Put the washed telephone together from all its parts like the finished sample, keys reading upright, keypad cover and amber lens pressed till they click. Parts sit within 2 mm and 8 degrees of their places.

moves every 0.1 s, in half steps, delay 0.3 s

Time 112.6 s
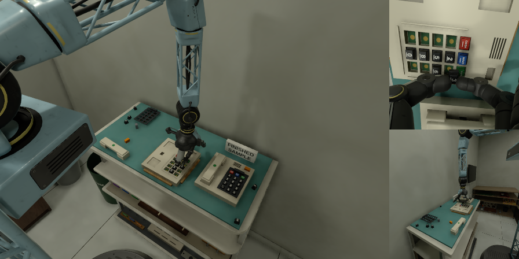C542 R495706425499600498552502586006t500484658i530615665m500513660r470616664e491521420

hold
hold
R500502500502500501500
R499504502503500500500
R500504500504500501500
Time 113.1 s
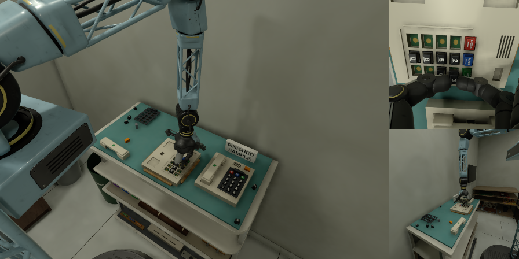C542 R495707424499600498553503585006t500484658i530615665m500513660r470616664e491522420

R502504501
R503504500503500500500
R499506502
R497506500
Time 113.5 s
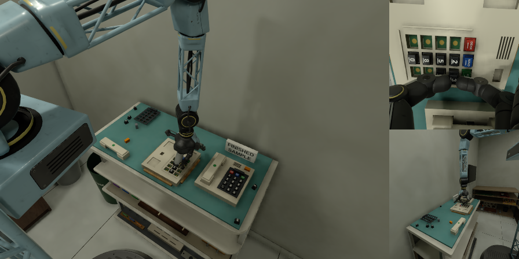C542 R495708424498600500553501585006t500484658i530615665m500513660r470616664e495523417

R500506500
hold
hold
R500500500
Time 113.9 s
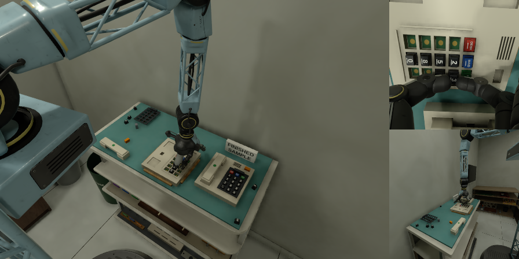C542 R495709424498600501553500585006t500484658i530615665m500513660r470616664e496524416

hold
Ri500503497
Rt500501500i500501499m500499500
Rt500499500i500501500m500501500
hold
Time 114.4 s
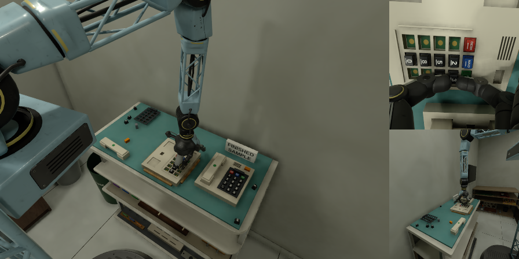C542 R495710424498600501553500585006t500484658i530615665m500513660r470616664e496524416

Rt500498500m500502500
Rt500496500i500505496m500505500r500503497
Ri500504497
Rr500503498
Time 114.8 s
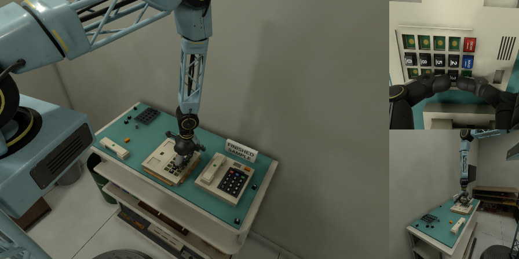C542 R495710424498600501553500585007t500483658i530615665m500514660r470616664e496524416

Rm500502500
hold
hold
R500498500
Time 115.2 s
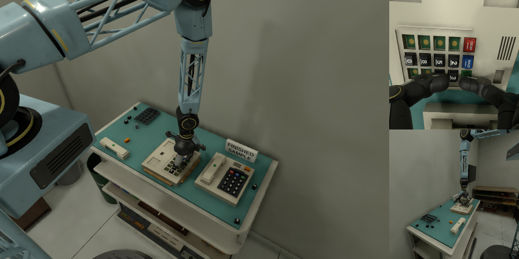C542 R495710424498600501553500585015t500480658i530619662m500518660r470620661e496524416

R504496498
R515488495i500502499r500501499
R530480489500502500500i500504497r500503497
R554470480500506500500i500504496r500504496
R577466471498508499500i500503497r500504496
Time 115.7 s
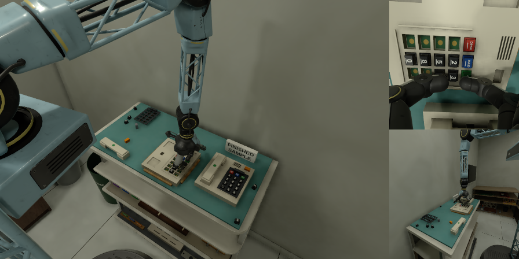C542 R495709424498600501553500585015t500480658i530619662m500518660r470619662e496523415

R596466464497508500500i500503497r500503497
R609470462499510502500e519482472
R617478458500512500500
R620484458498510499500r500501500
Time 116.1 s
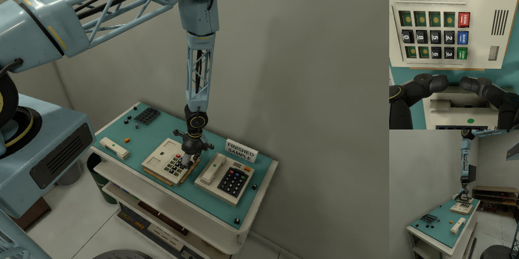C542 R508703419499600500557500582016t500479658i530623658m500518660r470623658e499517410

R620486455498510499500
R619488457498510499500
R619494457498512499500
R616502460500512500500
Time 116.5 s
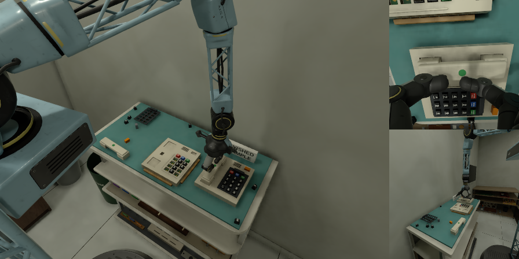C542 R533698411498600499562502578016t500479658i530624657m500518660r470625656e504517404

R606518462500510500500
R592534466498508499500
R572544475498506499500e519566487
R550546485500504497500e515564492
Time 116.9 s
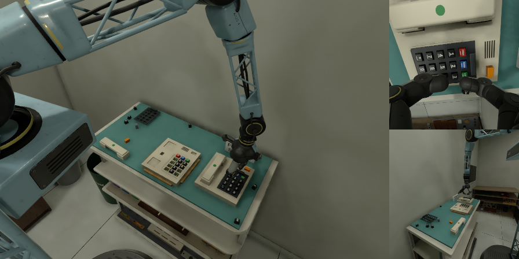C542 R557698402498600499569502572016t500479658i530624657m500518660r470625657e511525397

R526538491
R512526495
R504514498
hold
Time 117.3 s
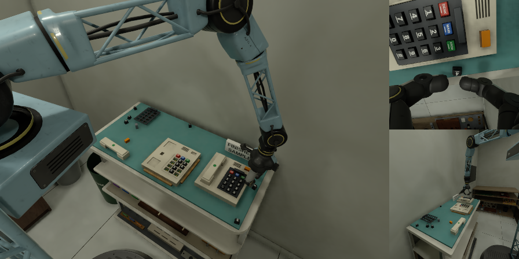C542 R571707397498600498572503570016t500479658i530624657m500518660r470625657e514538395

hold
hold
hold
R500500500
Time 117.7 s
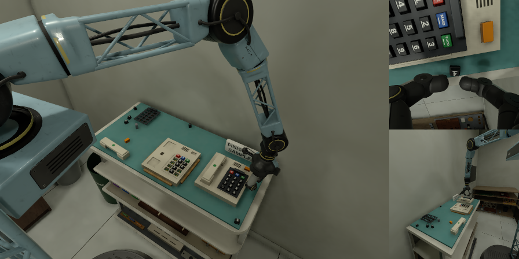C542 R572710396498600498572502570016t500479658i530624657m500518660r470625657e515540395

R502504501
R500514503
R500522503
R500524503
R502518501
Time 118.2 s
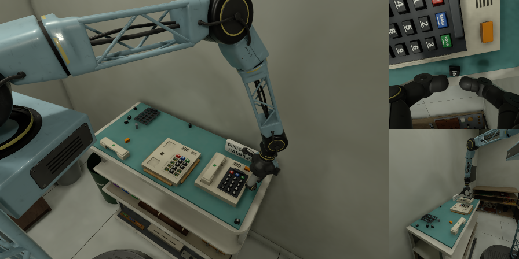C542 R572711397499600498572502570016t500479658i530624657m500518660r470625657e515541395

R500512500
R500506500
hold
hold
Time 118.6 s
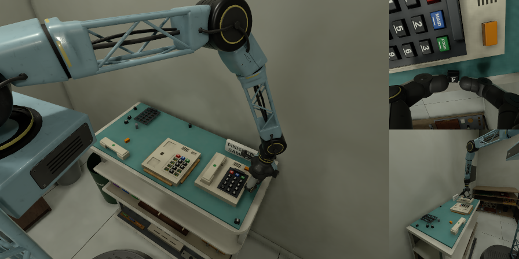C542 R572715397498600498572502570016t500479658i530624657m500518660r470625657e515545395

hold
Rt500503500m500497500
Rt500505500m500495500
hold
Rt500504500m500495500
Rt500500499i500499501m500498499
Ri500496504r500497502
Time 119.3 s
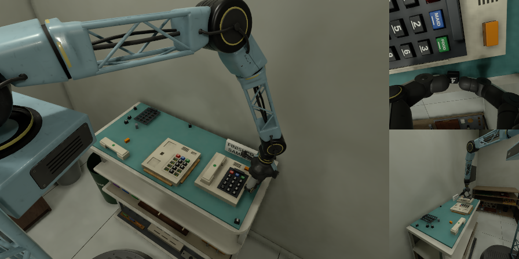C542 R572715397499600498572502570010t500482658i530624657m500516660r470625657e515545395

Ri500494505r500496503
Rr500496503
Rr500495504
Ri500497502r500495504
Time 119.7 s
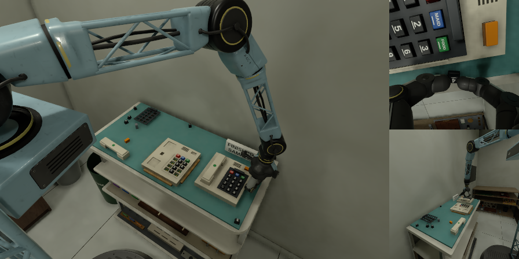C542 R572715397499600498572502570010t500482658i530623659m500515660r470622659e515545395

hold
hold
R500496500
R497488500
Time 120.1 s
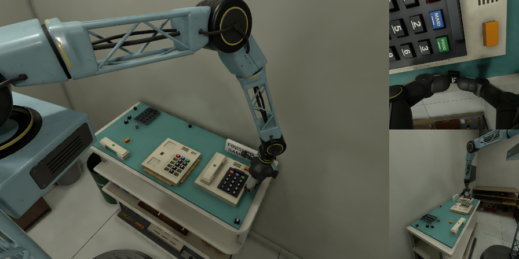C542 R572715397499600498572502570010t500481658i530617663m500515660r470617663e515545395

R493474502
R479456506
R467436511
R445430519
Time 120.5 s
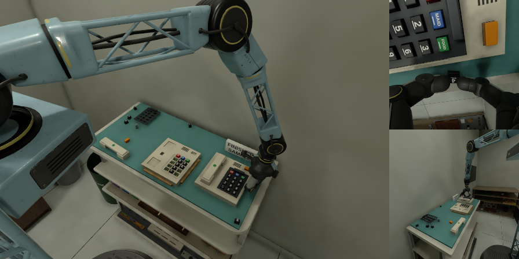C542 R572713397499600498572502570010t500481658i530616664m500515660r470616664e515542395

R423434526499496502500
R402452532499484502500
R387470537499468502500
R374486540499448502500
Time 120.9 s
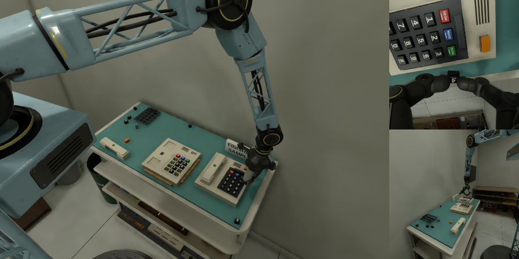C542 R563701400499600499572501570010t500481658i530616664m500515660r470616664e510525398

R373496541499430502500
R370504541499416502500
R369508543499408502500
R370512541499404502500
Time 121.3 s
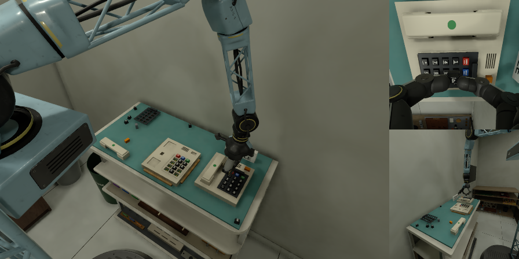C542 R539695408500600498549502587010t500481658i530616664m500515660r470616664e504514403

R370516541500404500500
R373522541500406500500
R375526538500410500500
R388530536500420500500
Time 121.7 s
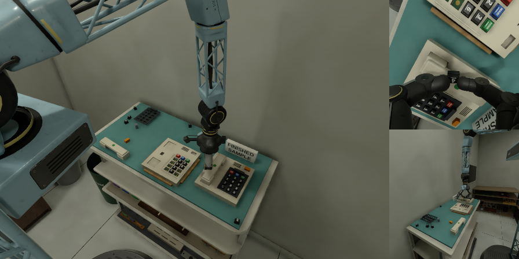C542 R512697417501600497483503599010t500481658i530616664m500515660r470616664e495513412

R407532529500432500500
R435528521500450500500
R460524510500470500500e478524523
R480514504500486500500e492514509
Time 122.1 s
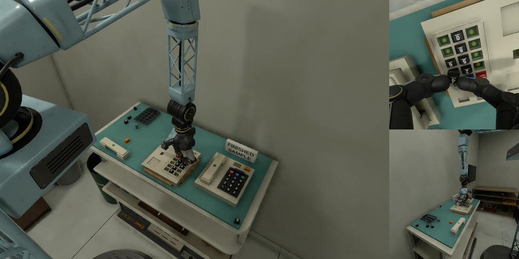C542 R487703425502600498428503570010t500481658i530616664m500515660r470616664e480518428

R494508500e502508501
Re504502498
hold
hold
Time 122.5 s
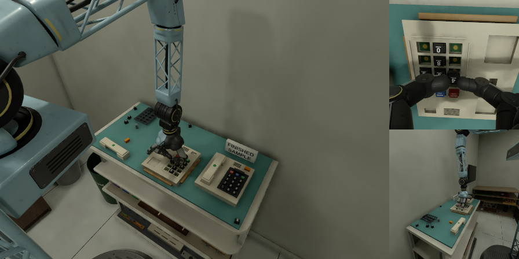C542 R480707427503600499416503553010t500481658i530616664m500515660r470616664e476521431

R502502501500500503500
R502504501502498504500
R502504501502498504500
R503504500503498503500
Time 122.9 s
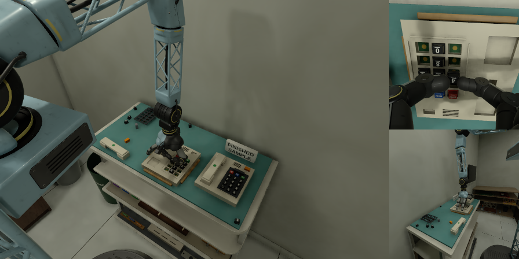C542 R479707427503600499416503554010t500481658i530616664m500515660r470616664e478522431

R502504501
R500504500502500501500
R500506500
R500506500
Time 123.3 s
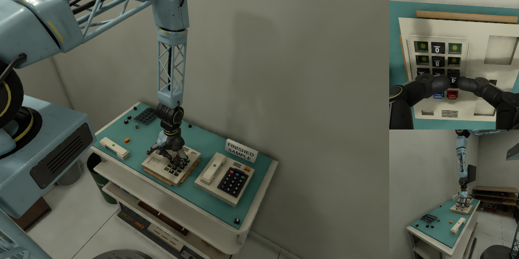C542 R480708427500600500415500553010t500481658i530616664m500515660r470616664e481523428

hold
hold
R500500500
hold
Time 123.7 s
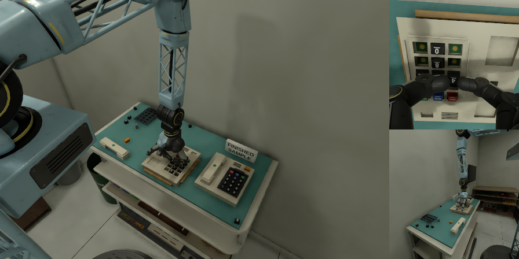C542 R480709427500600500415500553010t500481658i530616664m500515660r470616664e482524428

Rt500501499m500499500
Rt500501500m500499500
Rt500499500m500501500
hold
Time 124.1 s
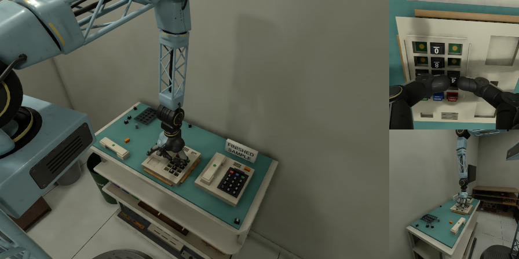C542 R480709427500600500415500553010t500482658i530616664m500515660r470616664e482524428

Rt500498500m500502500
Rt500498500i500504497m500504500r500504497
Rt500498500i500506495r500506495
Ri500507495r500507495
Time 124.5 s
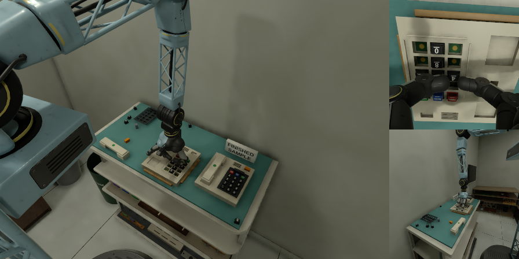C542 R480709427500600500415500553011t500481658i530616664m500516660r470616664e482524428

Ri500505496r500505496
hold
R502496504i500501499r500501499
R504492514501498498500
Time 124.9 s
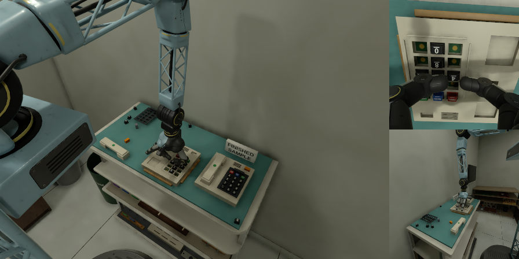C542 R480709427500600500415500553016t500479658i530624658m500519660r470624658e482524428

R508488528503496500500
R514488551506492500500
R521488573508488497500
R526492593510486495500
R529496604511484496500
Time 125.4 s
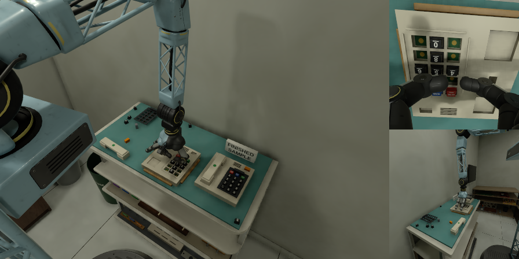C542 R481708431500600502414499551017t500479658i530624657m500519660r470624657e481522428

R533500609513484498500
R534502611514482499500
R533504612515482497500
R531504611514482496500
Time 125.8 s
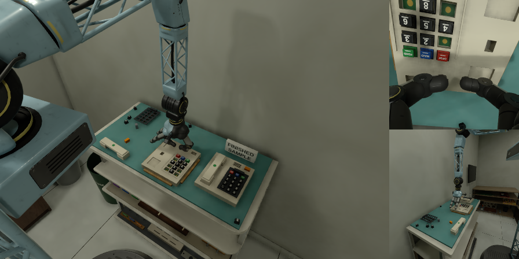C542 R487706451502600509409498541017t500479658i530624657m500519660r470624657e480523429

R530504610514484499500
R533504607514484499500
R533506594514486499500
R523506580511488499500
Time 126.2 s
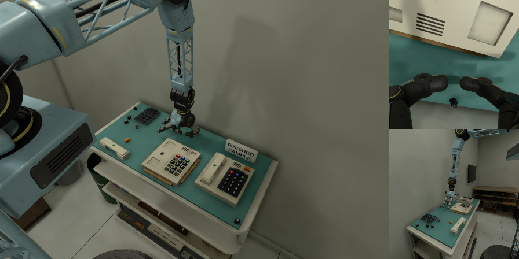C542 R493707475502598518404496529017t500479658i530624657m500519660r470624657e483529429

R516506556508492499500
R510504535506494500500
R505504515
R503502505
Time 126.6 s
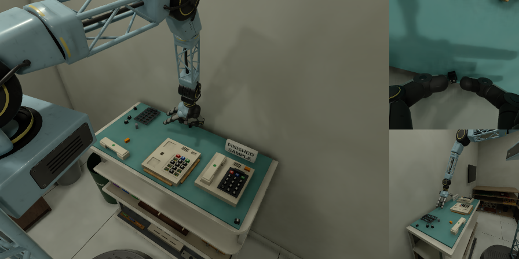C542 R499709494500597526402495519017t500479658i530624657m500519660r470624657e487538427

hold
R498500499
hold
hold
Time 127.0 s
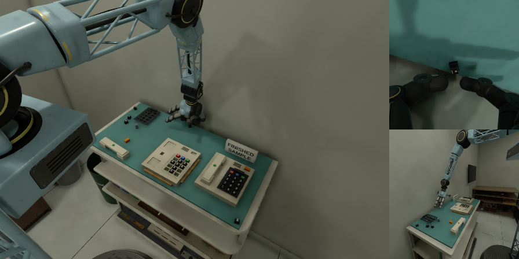C542 R500709497499596527402494517017t500479658i530624657m500519660r470624657e488540426

R497510500503496500500
R496520502503492500500
R497526500
R499522502
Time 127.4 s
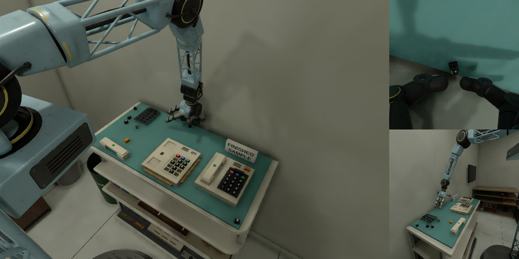C542 R500709497499596528402494517017t500479658i530624657m500519660r470624657e488540426

R499514502
R498510499
hold
hold
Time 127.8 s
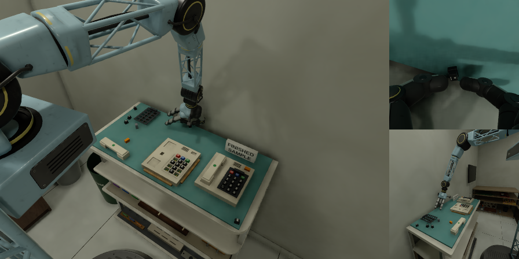C542 R499714498498596528401494514017t500479658i530624657m500519660r470624657e489545425

hold
hold
Rt500503500m500497500
Rt500505500m500495500
hold
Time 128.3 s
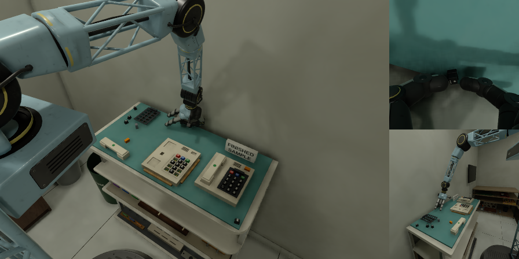C542 R499715497498596528401494514017t500479658i530624657m500519660r470624657e489545425

Rt500504500m500495500
Rt500503500m500495500
Rt500503500m500495500
Rt500499499m500499499
Rt500500499i500496503m500498498r500497503
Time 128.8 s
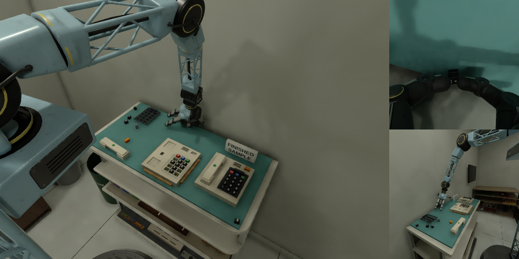C542 R499715497498596528401494514006t500484658i530624657m500513660r470624657e489545425

Ri500494505r500494505
Rt500502499i500494505m500498499
Ri500495504r500497502
Rr500497502
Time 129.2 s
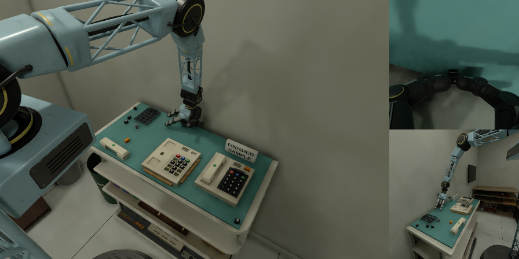C542 R499715497498596528401494514006t500483658i530622659m500512660r470623658e489545425

hold
hold
R500498500
R497494492500506500500
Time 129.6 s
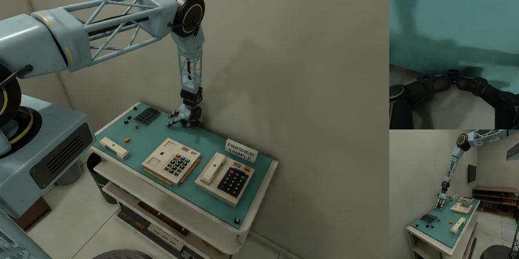C542 R499715497498596528401494514006t500483658i530616663m500513660r470617663e489545425

R493488478500516500500
R484482457500530500500
R476478435498546499500
R468474415498560499500
R462474399498572499500
